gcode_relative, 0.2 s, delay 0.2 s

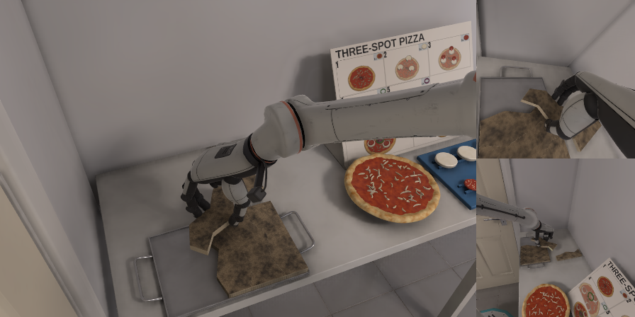R 667 -96 70, 0 -1 -100, 100 0 0, 54, tips 22 33 176, 33 112 178, 9 105 177, -15 61 79, -31 60 72. Base. Camera 403 384 726, 31 -67 -68, -91 -41 -1

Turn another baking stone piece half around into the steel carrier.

G91 G1 X5.9 Y26.5 Z-0.6 A0.0 B-0.3 C12.4 S38.8
